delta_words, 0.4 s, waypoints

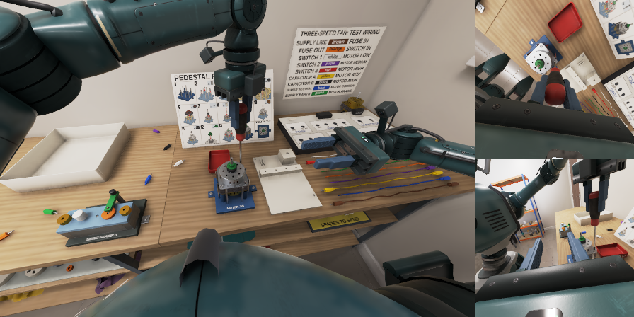R 163 232 247, -99 0 -16, -16 0 99, 48. L 7 215 352, 0 100 -1, 70 0 71, 29. Base. Head -10 45. Camera 472, 0 71 71, 100 0 0

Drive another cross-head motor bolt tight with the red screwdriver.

R right 0 L right 1 near 3 ccw 53 close 29 B500500500 E500500
